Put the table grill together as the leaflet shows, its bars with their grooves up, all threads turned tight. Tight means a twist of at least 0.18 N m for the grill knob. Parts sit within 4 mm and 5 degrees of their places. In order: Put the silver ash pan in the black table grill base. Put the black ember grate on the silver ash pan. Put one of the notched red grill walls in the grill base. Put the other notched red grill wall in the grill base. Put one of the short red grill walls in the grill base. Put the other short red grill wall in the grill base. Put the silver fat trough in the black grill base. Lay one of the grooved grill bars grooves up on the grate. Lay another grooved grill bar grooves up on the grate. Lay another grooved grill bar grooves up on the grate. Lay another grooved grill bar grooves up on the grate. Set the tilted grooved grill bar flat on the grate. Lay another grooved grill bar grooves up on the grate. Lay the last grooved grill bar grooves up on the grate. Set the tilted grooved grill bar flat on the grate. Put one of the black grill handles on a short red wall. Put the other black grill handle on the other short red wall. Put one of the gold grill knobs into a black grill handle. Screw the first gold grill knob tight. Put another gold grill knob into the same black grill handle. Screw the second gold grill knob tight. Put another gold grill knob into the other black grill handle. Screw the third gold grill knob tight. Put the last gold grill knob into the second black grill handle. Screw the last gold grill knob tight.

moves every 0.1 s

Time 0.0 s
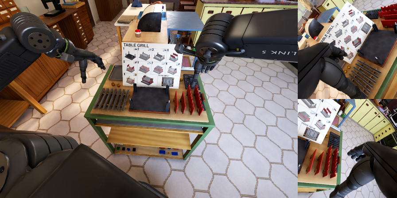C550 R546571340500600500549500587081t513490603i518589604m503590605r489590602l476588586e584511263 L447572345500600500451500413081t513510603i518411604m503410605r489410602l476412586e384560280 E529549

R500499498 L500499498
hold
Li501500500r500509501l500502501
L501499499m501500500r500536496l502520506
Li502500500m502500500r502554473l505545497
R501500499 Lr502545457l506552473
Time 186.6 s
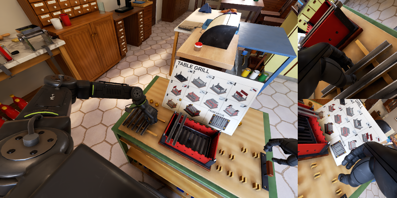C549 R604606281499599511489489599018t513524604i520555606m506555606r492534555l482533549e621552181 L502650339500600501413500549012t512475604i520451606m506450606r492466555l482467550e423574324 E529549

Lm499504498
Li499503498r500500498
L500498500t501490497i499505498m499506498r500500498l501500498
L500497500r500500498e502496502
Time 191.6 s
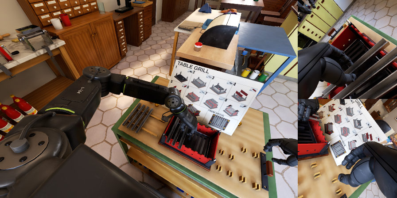C549 R604607281499599511489489599018t513524604i520555606m506555606r492534555l482533549e621552181 L545633316504600502414503550014t512474605i520447606m505447606r491465547l482465543e452572333 E529549

Lt500505500i500497500m500497500
Lt500506500
hold
L498500500t500507501
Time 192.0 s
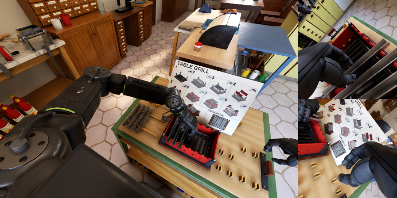C549 R604607281499599511489489599018t513524604i520555606m506555606r492534555l482533549e621552181 L545633316504600502414503550017t512475604i520445606m505445606r491465547l482465543e452572334 E529549

L498500500t500507501
L499499499
L498491500t500508501
L495475501
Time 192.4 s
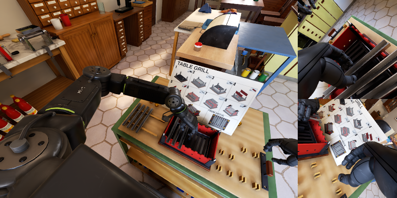C549 R604607281499599511489489599018t513524604i520555606m506555606r492534555l482533549e621552181 L545632316504600502414503550021t512478604i520444606m505445606r491465547l482465543e452572334 E529549

L485468507
L469473516499500501500
L454487524t500497500m500499500r500500502l500500502
L446500529t500495500r500501503l500501503e452492492
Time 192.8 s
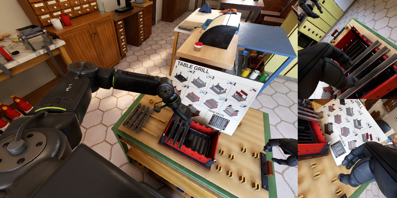C549 R604607281499599511489489599018t513524604i520555606m506555606r492534555l482533549e621552181 L534624322503600502414502550024t512481605i520444606m505444606r491465548l482465544e443567333 E529549

L443507530499499501500m500500499r500501506l501502503e454494489
L442510531499499502500l500501504
L442511530
L443511530500500502500r500500502
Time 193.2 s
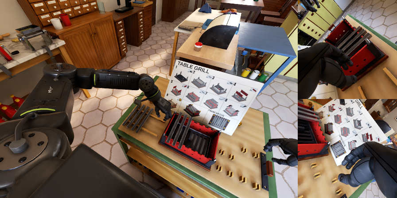C549 R604607281499599511489489599018t513524604i520555606m506555606r492534555l482533549e621552181 L514627333502600501413502549020t512477605i520444606m505445605r492466553l482467548e427566329 E529549

L445515529500500502500r500500502l500500501
L448522528l500500501
L458531522499500502500
L474540513l501500501
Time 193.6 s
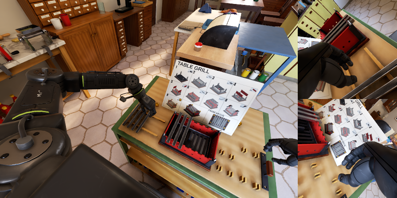C549 R604606281499599511489489599018t513524604i520555606m506555606r492534555l482533549e621552181 L497635342501600500413501549020t512478605i520444606m505445605r492466555l481467549e417567323 E529549

L488536505
L496523501r500501501
hold
hold
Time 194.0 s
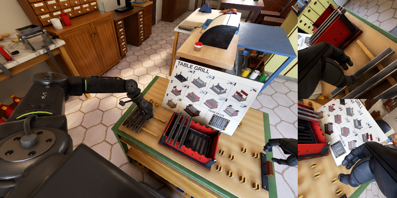C550 R604607281499599511489489599018t513524604i520555606m506555606r492534555l482533549e621552181 L495643343500600500413500549020t512478605i520444606m505445605r492467556l482467550e418570323 E529549

L500499499
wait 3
L500499499
hold
L500499499
hold
hold
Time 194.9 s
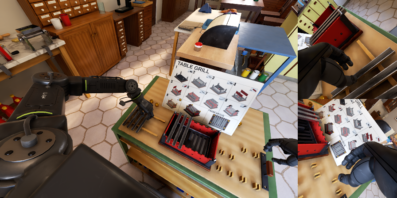C549 R604607281499599511489489599018t513524604i520555606m506555606r492534555l482533549e621552181 L496643343500600500413500549020t512478605i520444606m505445605r492467556l482467550e418570323 E529549

L499505499501499500500e501499501
L499510498e502501501
L499514498e503503501
L499514498
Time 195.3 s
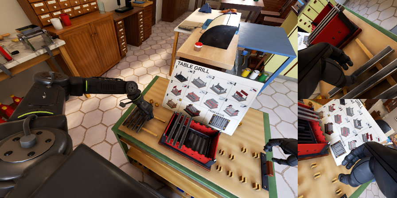C549 R604606281499599511489489599018t513524604i520555606m506555606r492534555l482533549e621552181 L496646342500600501413499549020t512478605i520444606m505445605r492467556l482467550e419570323 E529549

L499512499
L500509499
L500506500
L500504500
